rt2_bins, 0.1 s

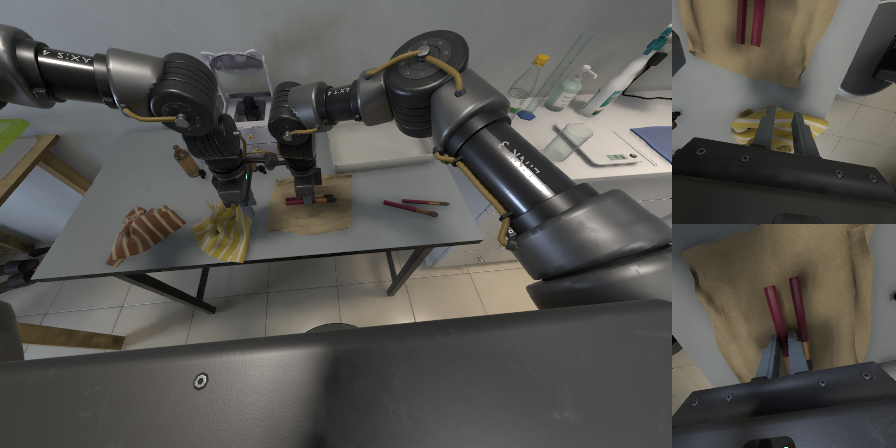R 540 40 30, 0 0 -100, 100 1 0, 13. L 477 180 98, 1 1 -100, -100 -1 -1, 24. Base. Head -5 58. Camera 119 -6 559, 53 -5 -85, -9 -100 0

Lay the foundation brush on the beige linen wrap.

0 128 128 126 128 128 128 239 128 128 128 128 128 128 200 128 128 128 128 128
